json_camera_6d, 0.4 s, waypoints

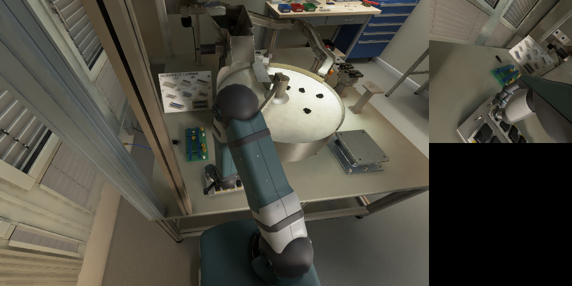R -20 184 891, -3 60 80, -41 -74 54, 4, tips 15 38 125, 25 57 126, 7 56 125. Base. Camera 919, 0 -62 -79
{"arm": {"position": [-0.020, 0.184, 0.891], "rotation": [-0.913, 0.310, -0.265, -0.407, -0.736, 0.541], "gripper": 0.004, "thumb": [0.015, 0.038, 0.125], "index": [0.025, 0.057, 0.126], "middle": [0.007, 0.056, 0.125]}, "base": [0.000, 0.000, 0.000]}

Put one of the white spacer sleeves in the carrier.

{"arm": {"position": [-0.019, 0.200, 0.893], "rotation": [-0.909, 0.314, -0.273, -0.415, -0.729, 0.545], "gripper": 0.000, "thumb": [0.016, 0.050, 0.121], "index": [0.023, 0.050, 0.123], "middle": [0.006, 0.051, 0.122]}, "base": [0.000, 0.000, 0.001]}
